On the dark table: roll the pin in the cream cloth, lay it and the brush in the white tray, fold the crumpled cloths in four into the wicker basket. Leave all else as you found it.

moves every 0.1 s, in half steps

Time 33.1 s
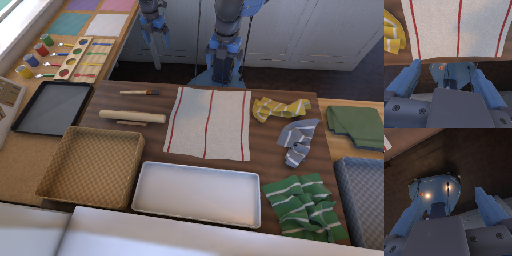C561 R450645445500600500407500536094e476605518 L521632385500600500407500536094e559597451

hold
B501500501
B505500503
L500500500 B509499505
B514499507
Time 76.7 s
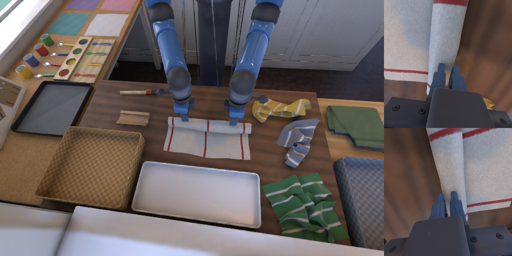C561 R482670355500600499486499401012e463604433 L532670349500600500514500599013e561604423

R499504482 L499504482
R499504482 L499504484
R499504484502500500500 L499504484
R497504484 L499504482
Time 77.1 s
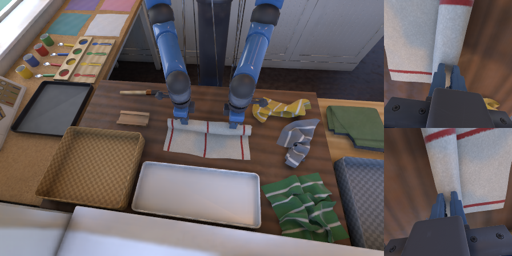C561 R482670351500600500486500401012e464603429 L531670345500600500514500599013e560604420

R497504484 L499504482500500500497
R499504482 L499504482
R499504482 L499504482
R499504482 L501504484502500500496
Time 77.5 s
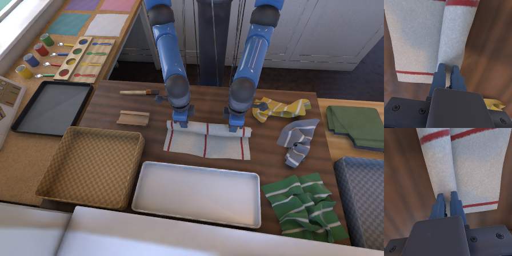C561 R481670347500600500486500401012e465602425 L531670341500600500514500599009e559603416

R499504484 L501504484502500500509
R499504484 L499504482
R499504482 L499504480
R499504482 L499506480
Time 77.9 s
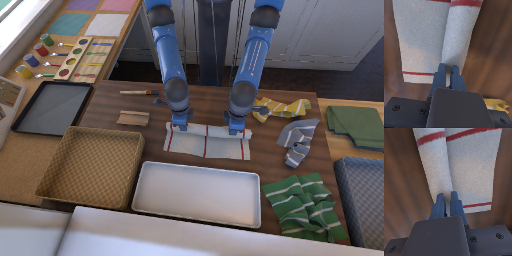C561 R481669343500600500486500401012e465601421 L530669337500600500514500599012e557602412

R497504482 L499506482
R497506482 L499506484
R499504482 L499506482
R499504484 L501506482
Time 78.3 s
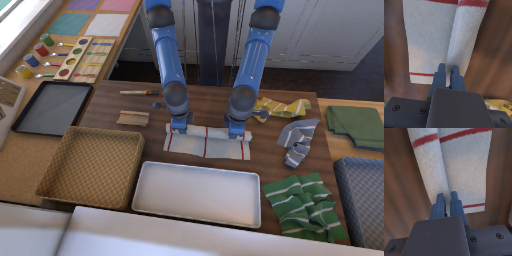C561 R480669340500600500486500401012e465599417 L530669333500600501514500599012e556600408

R499506482 L501506482
R499506482 L499508484
R499506484 L499508486
R499506488 L501506488
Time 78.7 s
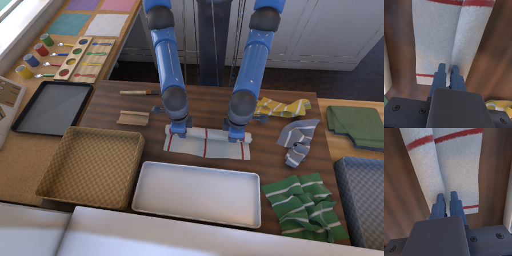C561 R480670336500600500486500401012e466598414 L529670329500600501514499599011e555599404

R499504492 L501506492
R500502496 L500506496
hold
hold
hold
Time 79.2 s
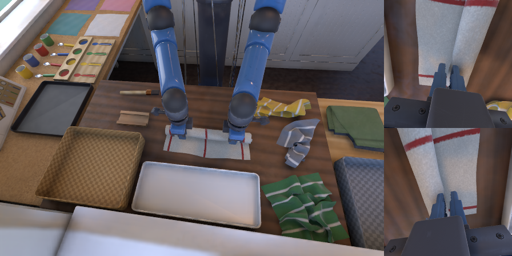C561 R480670335500600500486500401012e466597412 L529670328500600500514500599011e555598403

R500492500 L502494502
R500482500 L502484504
R500474502 L502474504498498500500
R503468508 L501470508
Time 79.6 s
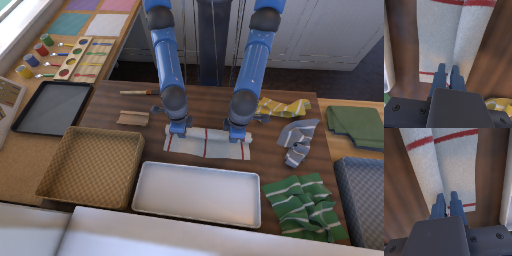C561 R480667335500600500486500401012e466597413 L530667329500600500513500599012e555599404

R503472520 L501474520
R504484532 L504482532
R504492536 L504492538
R504498538 L505498540
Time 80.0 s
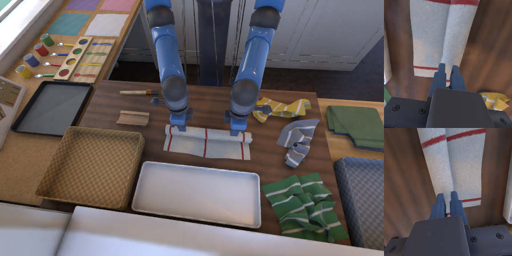C561 R481663341500600500487500401012e465600419 L530663334500600499513501599012e557601410

R502504536 L504504538
R502510534 L504510536
R504512526 L502512526
R503512518 L501512518
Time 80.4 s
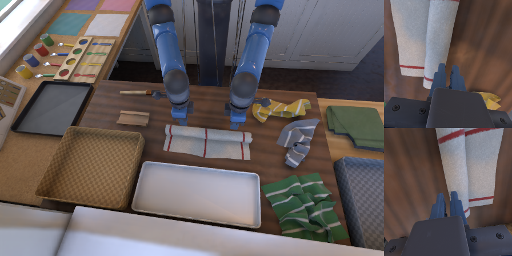C561 R481664348500600500486500401012e464602426 L531665342500600499513501599012e559603417

hold
R500502502
hold
L500500500
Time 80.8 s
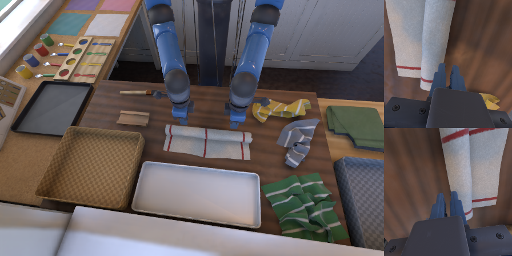C561 R482665349500600500486500401012e464602427 L531666343500600500513500599012e559603418

R500500502500500500503 L500502502500500500503
R500506504 L500506502
R500512504500500500504 L500510502500502498504
R500516504 L500514502
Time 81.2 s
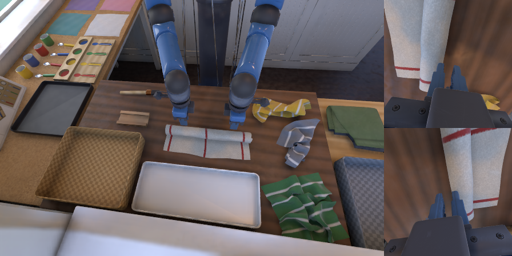C561 R482667350500600500486500401016e464602427 L531667343500600500514500599016e559603418

R500514504 L500514502
R500508504
R500502502
hold
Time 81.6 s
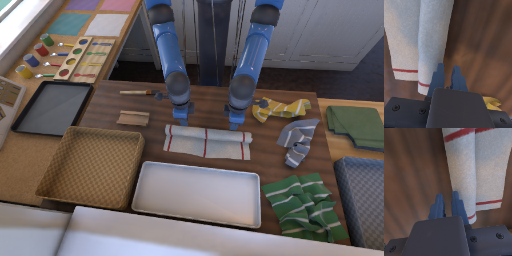C561 R482669350500600500486500401016e464603428 L531669343501600500514500599016e559603418

L500500500
hold
R500500500 L500502500
R500502500 L500502500
R500504500 L500504500
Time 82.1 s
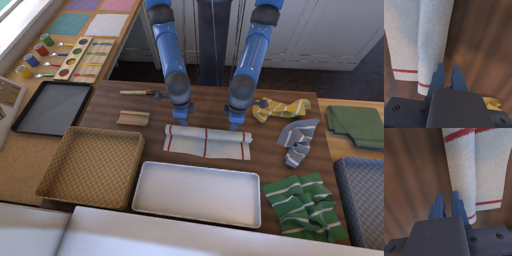C561 R482669350500600500486500401016e464603428 L531669343501600500514500599016e559603418

R500504500 L500504500
L500502500
L500502500
R500500496 L500502498502500502500
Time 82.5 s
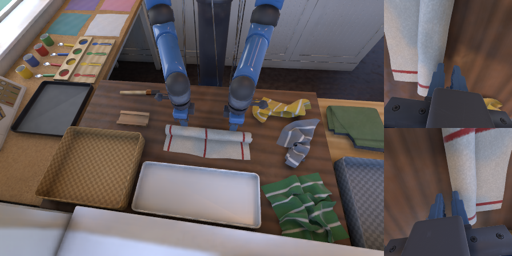C561 R482670350500600500486500401016e464603428 L531670343501600500514500599016e559603418

R499500492 L500500494
R499498488 L499498488
R499498486 L499498486
R499498484 L497498484
